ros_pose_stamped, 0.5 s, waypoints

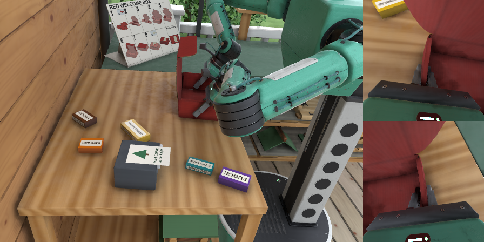R 453 -160 27, 56 -4 -83, -6 -100 0, 18. L 465 74 29, 58 -3 -82, -5 -100 0, 12. Base. Camera 571 1011 605, -5 -83 -55, -100 0 8
right_pose: {position: {x: 0.4535, y: -0.1596, z: 0.0270}, orientation: {x: 0.956, y: -0.026, z: 0.292, w: 0.010}}
right_gripper: {position: 0.0178}
left_pose: {position: {x: 0.4648, y: 0.0744, z: 0.0290}, orientation: {x: 0.953, y: -0.022, z: 0.304, w: 0.008}}
left_gripper: {position: 0.0120}
base: {forward: 0.0000, left: 0.0000, turn_left: 0.000}

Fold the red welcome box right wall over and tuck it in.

right_pose: {position: {x: 0.4567, y: -0.1619, z: 0.0295}, orientation: {x: 0.949, y: -0.021, z: 0.313, w: 0.007}}
right_gripper: {position: 0.0088}
left_pose: {position: {x: 0.4641, y: 0.0742, z: 0.0205}, orientation: {x: 0.947, y: -0.023, z: 0.319, w: 0.006}}
left_gripper: {position: 0.0113}
base: {forward: 0.0001, left: 0.0002, turn_left: 0.000}
